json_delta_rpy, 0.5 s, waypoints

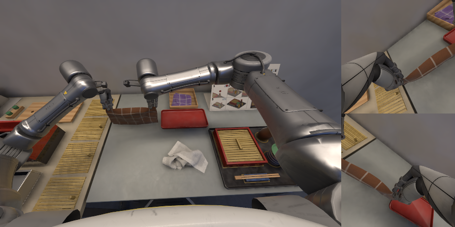R 578 81 988, -29 1 -96, 96 0 -29, 0, tips 17 44 134, 25 56 136, 6 55 135, -11 51 131. L 578 305 988, -29 0 -96, -96 0 29, 0, tips 17 -43 134, 25 -58 135, 7 -58 135, -11 -53 132. Base. Head -3 50. Camera 133 -2 1454, 64 -3 -77, -5 -100 0

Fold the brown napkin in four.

{"right": {"position": {"x": -38.0, "y": -0.4, "z": 17.4}, "rotation": {"roll": -0.4, "pitch": 4.3, "yaw": 0.4}, "thumb": {"thumb_x": 0.8, "thumb_y": 11.8, "thumb_z": -4.2}, "index": {"index_x": -2.4, "index_y": -8.9, "index_z": -3.0}, "middle": {"middle_x": 0.2, "middle_y": -3.3, "middle_z": -1.3}, "ring": {"ring_x": 0.0, "ring_y": -0.1, "ring_z": 0.0}}, "left": {"position": {"x": -37.5, "y": 0.9, "z": 17.7}, "rotation": {"roll": 0.0, "pitch": 4.1, "yaw": 0.0}, "thumb": {"thumb_x": 1.0, "thumb_y": -11.1, "thumb_z": -4.0}, "index": {"index_x": -1.5, "index_y": 7.9, "index_z": -3.0}, "middle": {"middle_x": -0.5, "middle_y": 2.8, "middle_z": -0.9}, "ring": {"ring_x": 0.0, "ring_y": -1.7, "ring_z": 0.0}}, "base": {"forward": 0.2, "left": -0.1, "turn_left": 0.0}, "head": {"pan": 0.1, "tilt": 0.0}}
